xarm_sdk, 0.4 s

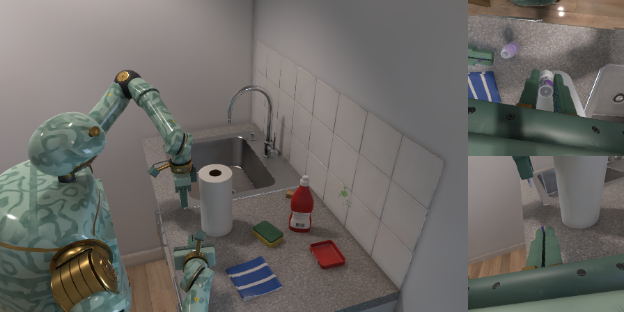R 356 -10 109, 25 94 -25, 97 -26 0, 1. L 370 102 174, 0 -2 -100, 24 97 -2, 21. Base. Camera 122 -826 909, 36 78 -51, 91 -42 0
right.set_servo_cartesian([356.2, -10.2, 109.4, 179.6, -75.4, 75.5])
right.set_gripper_position(11)
left.set_servo_cartesian([370.5, 102.3, 173.6, -179.1, 0.2, 165.9])
left.set_gripper_position(159)
base.move(0.0, 0.0, 0.0)

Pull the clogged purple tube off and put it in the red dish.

right.set_servo_cartesian([366.8, -23.2, 115.4, 182.3, -73.6, 72.4])
right.set_gripper_position(0)
left.set_servo_cartesian([378.9, 200.2, 181.2, -180.4, -0.1, 150.9])
left.set_gripper_position(4)
base.move(0.0, -0.2, 0.0)
